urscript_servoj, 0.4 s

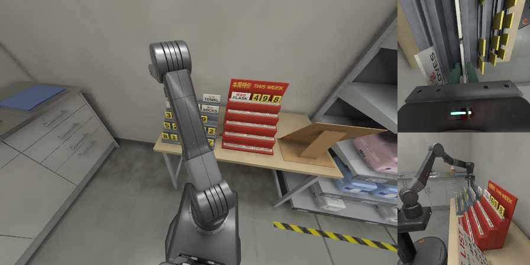R joints -35 49 56 0 75 125, 608 308 198, 0 0 -100, -100 -1 0, 16. Torso joints 460. Base. Camera -89 16 702, 67 12 -73, 18 -98 0
servoj([-0.6153, 0.8466, 0.9820, 0.0019, 1.3155, 2.1779])
rq_move(217)
set_torso([0.460])
set_base([0.000, 0.000, 0.0000])

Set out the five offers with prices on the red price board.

servoj([-0.6151, 0.8429, 0.9778, 0.0019, 1.3236, 2.1776])
rq_move(255)
set_base([0.000, 0.000, 0.0007])
